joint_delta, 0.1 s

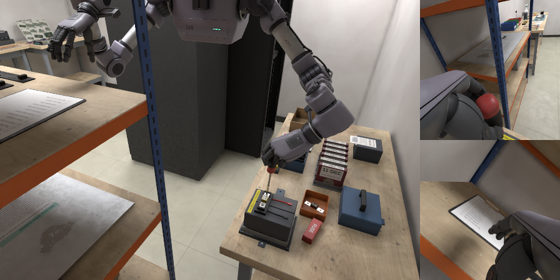R joints 38 23 123 -155 107 -170, 536 -223 543, 26 -2 -97, 96 5 26, 96, tips 15 -12 123, 26 105 124, 5 106 125, -16 106 122, -40 102 103. L joints 13 45 89 87 -90 -36, 440 397 272, -30 -28 -91, -67 74 -1, 24, tips 16 -27 124, 22 -66 124, 5 -65 124, -12 -43 56, -28 -41 51. Torso joints 749. Base. Camera 1144 476 755, -79 -33 -52, -39 92 0

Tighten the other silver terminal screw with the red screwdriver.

R500501500502501502500 L563452443462384413485t503464485i499518494m500517493r500500500l500500500 B500500500
